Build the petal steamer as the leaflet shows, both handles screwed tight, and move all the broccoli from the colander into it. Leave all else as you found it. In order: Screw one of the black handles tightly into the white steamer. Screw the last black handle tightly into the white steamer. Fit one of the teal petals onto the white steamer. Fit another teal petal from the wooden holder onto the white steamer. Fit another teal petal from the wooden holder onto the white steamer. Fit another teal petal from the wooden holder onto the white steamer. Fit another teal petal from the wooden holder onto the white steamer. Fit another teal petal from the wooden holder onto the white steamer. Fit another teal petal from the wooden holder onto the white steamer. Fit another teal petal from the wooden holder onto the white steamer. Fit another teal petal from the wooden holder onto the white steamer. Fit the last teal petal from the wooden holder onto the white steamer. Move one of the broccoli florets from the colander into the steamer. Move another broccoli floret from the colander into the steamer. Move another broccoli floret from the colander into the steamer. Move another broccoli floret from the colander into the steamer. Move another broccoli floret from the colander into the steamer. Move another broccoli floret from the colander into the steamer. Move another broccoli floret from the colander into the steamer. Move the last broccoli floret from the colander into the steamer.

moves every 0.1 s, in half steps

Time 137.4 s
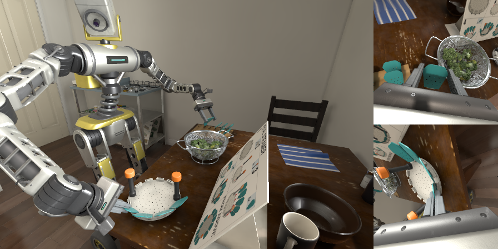C521 R459604346535576554459565436001e383531349 L537582475540570441418498442057e471548564

L500498500500500500500
hold
hold
R500502500500500500527
hold
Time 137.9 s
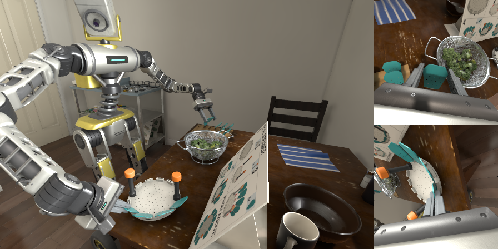C521 R459604346535577554458564436010e383531349 L537582475540570441418498442057e471548565

hold
hold
R496488492 L492496487500506500500
R488470479 L479488465499520502500
R491448486 L463478436497536500500
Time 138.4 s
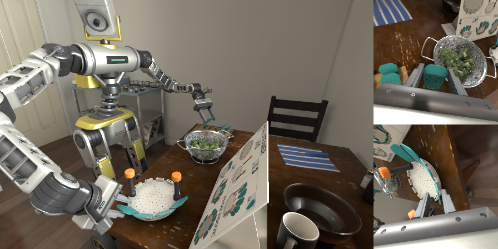C521 R458602344535577554458564435028e382530349 L535581472536570438415498448057e473548564

R508432516 L448472412496550499500
R529424548 L437472397496558499500e541520443
R544426572500498500500 L430476392496562499500
R551434587 L429482391493564500500
R555442595e519486494 L429490391493562500500
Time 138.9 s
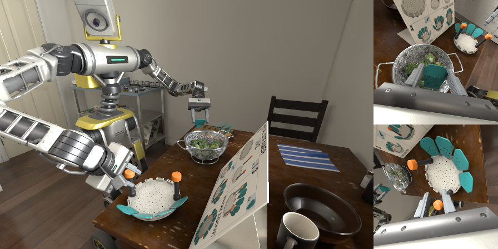C521 R465583358534577554459564435028e379523347 L519575445500567426400498498057e484552547

R557452599e532492496 L430498392496562499500
R559460602501498498500e543498499 L432506396497562498500
R558470604 L442508410497554498500
R558476607502498501500 L455508433496540499500
R558480607 L472504460497524500500
